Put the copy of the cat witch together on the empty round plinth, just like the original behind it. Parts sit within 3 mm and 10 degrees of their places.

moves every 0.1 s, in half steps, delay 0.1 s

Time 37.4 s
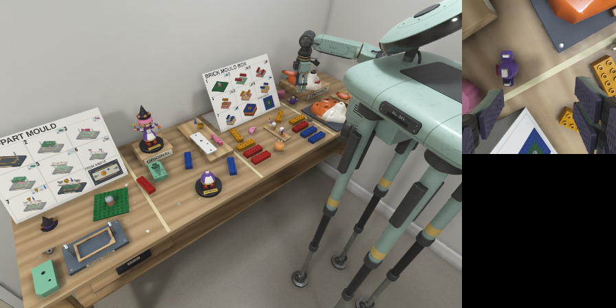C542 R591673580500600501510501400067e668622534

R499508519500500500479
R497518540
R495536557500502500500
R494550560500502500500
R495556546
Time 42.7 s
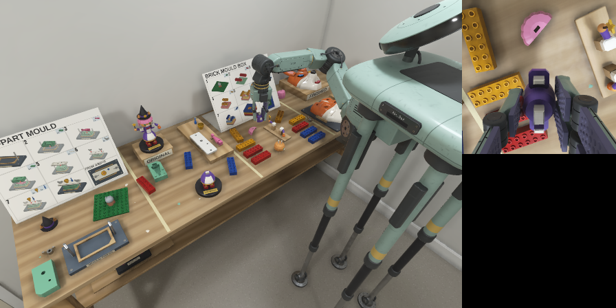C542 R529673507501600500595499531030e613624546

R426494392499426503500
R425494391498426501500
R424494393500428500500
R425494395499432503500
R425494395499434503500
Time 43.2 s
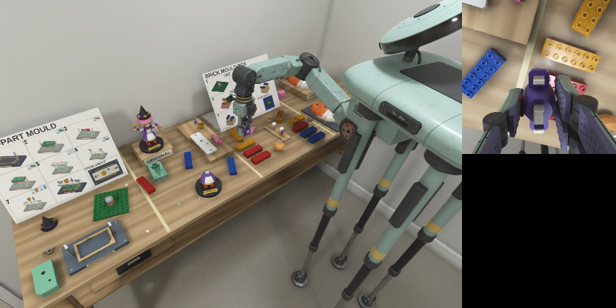C542 R510672479501600500556499583030e582626536

R425494395499436503500
R422494394500436500500e402516412
R424494393498440501500
R426496397499446503500
R425496395499450503500
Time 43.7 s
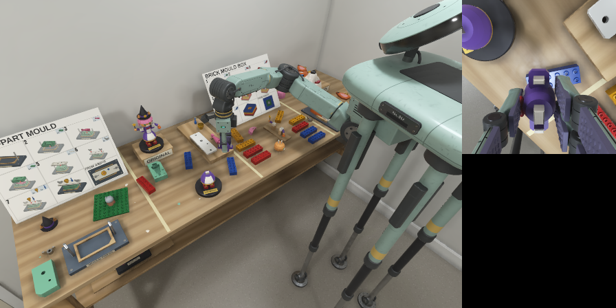C542 R490670451501600500502500600030e556629514

R431506406499458503500
R441516421499466503500
R460528451499478503500
R479534477499490503500
R491526496
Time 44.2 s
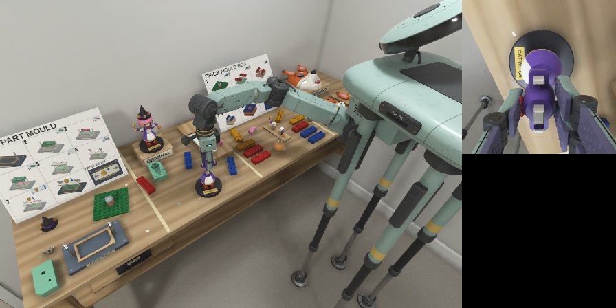C542 R476674431501600500471500596030e542631490

R497512499500500500500
hold
R500502500
hold
hold
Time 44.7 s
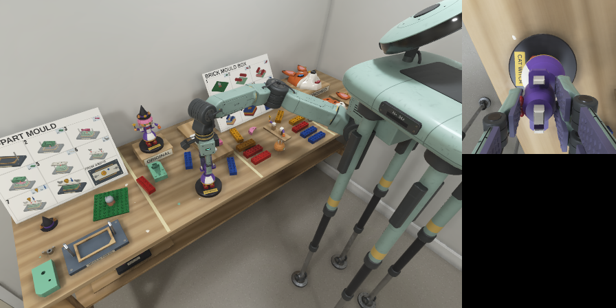C542 R476676430500600500471500596030e542633489

hold
R499500503
R497504506
R493506508501502502500
R495508507
R497508504
R498508501
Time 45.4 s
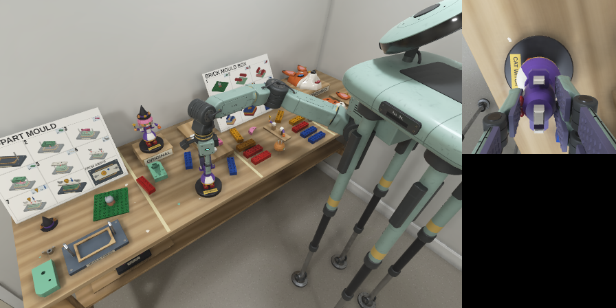C542 R475678432500600500472499596030e542633490

R500508500
R500510500
R500510500
R500510500
R500508500
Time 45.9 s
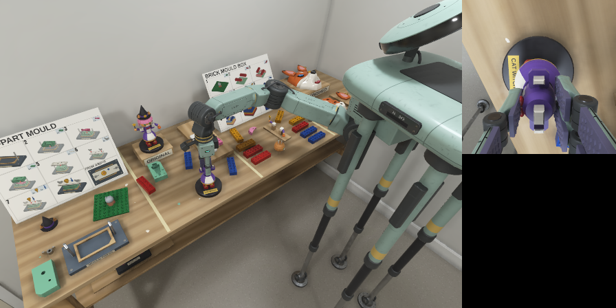C542 R475680432500600501472499596030e542635490

R500508500
hold
hold
R500502500500500500513
hold
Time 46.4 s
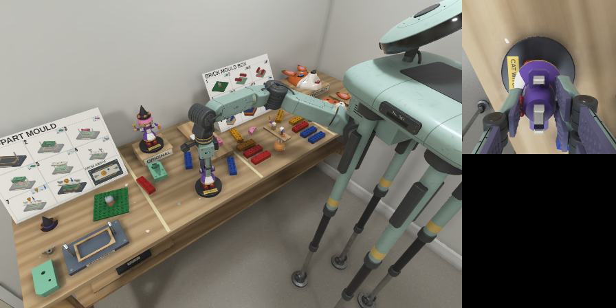C542 R475681432500600500472499596030e541635491

R500500500
hold
hold
hold
R500498500
R500480500
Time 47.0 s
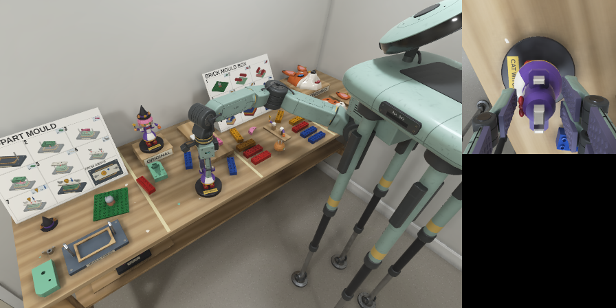C542 R475681432500600500472499596043e541635491

R501458502
R510446510500502500500
R524452523500506500500
R550464546500512500500
R572480566498520501500
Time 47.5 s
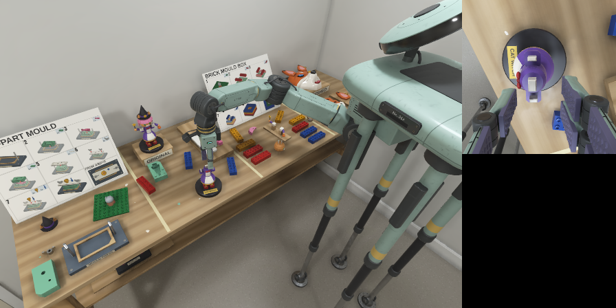C542 R478671435499600500474499597043e543630492

R585492581498528501500
R592500586500532500500e570498608
R595502587500536500500
R598504588499538498500
R595504587499540498500
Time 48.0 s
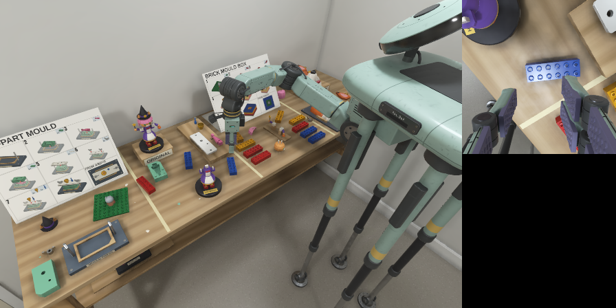C542 R501670456497600500501500600043e560628518

R595504587500542500500
R592504586500542500500
R595504587502544499500e610504565
R595504587501542497500
R594504585500542500500
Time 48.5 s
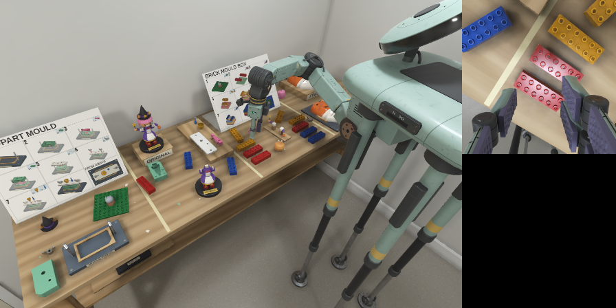C542 R525670479496600501538500593043e587627539

R596504589500542500500
R595504587502538499500
R593504588501536497500
R592504586502534499500e646494501
R587512580502528499500e638498491
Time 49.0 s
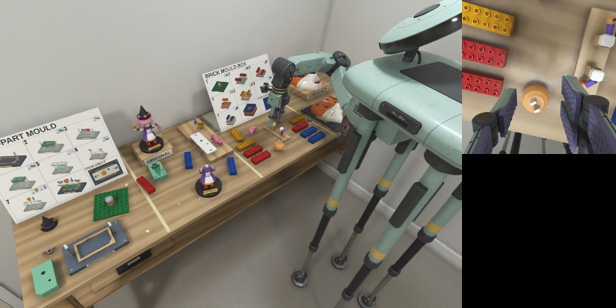C542 R549671501496600503567500575043e621630549

R577522570502524499500
R548532547500514500500
R524538523499508498500
R509528509
R503514501
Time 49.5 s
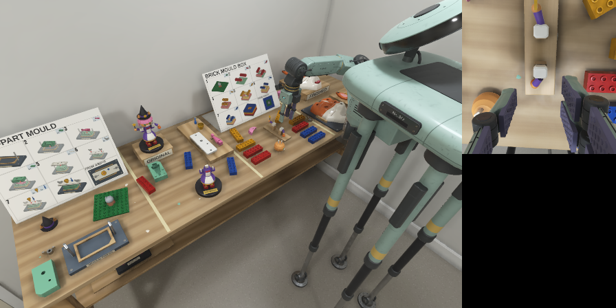C542 R563678514497600503577500564043e646633547

hold
hold
hold
R498516501500500500492
R497536504
R497554504502500499500
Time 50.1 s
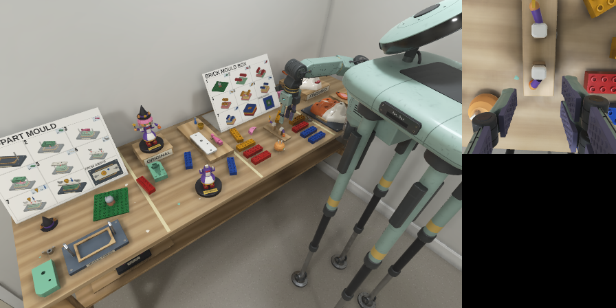C542 R563680514497600504577500564043e647634547

R498558501
R499550498
R500536500
R501520502
hold
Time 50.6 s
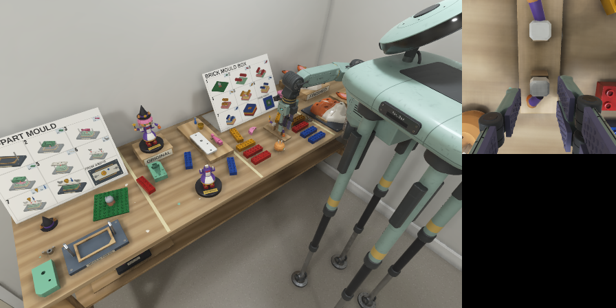C542 R563692514498600504577499564035e646639548

R500500500
hold
R500500500501500502477
R500500500
hold
hold
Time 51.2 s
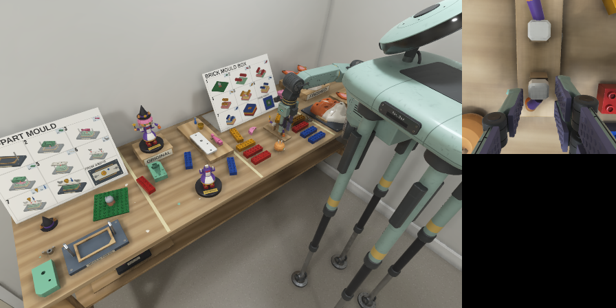C542 R563694515497600505577500564027e647640548

hold
hold
hold
hold
R500496500
R500478500
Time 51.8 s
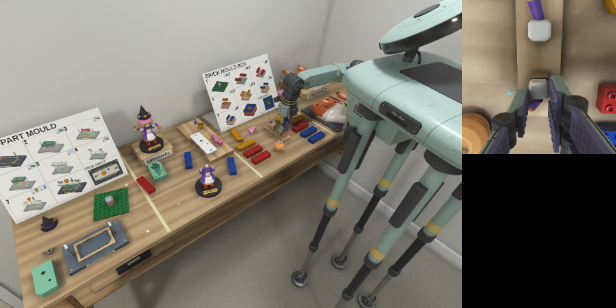C542 R563694515497600505577500564018e647640548

R499454498e495486498
R494436494
R485430485499498498500
R463436465499490498500
R441452441499480498500
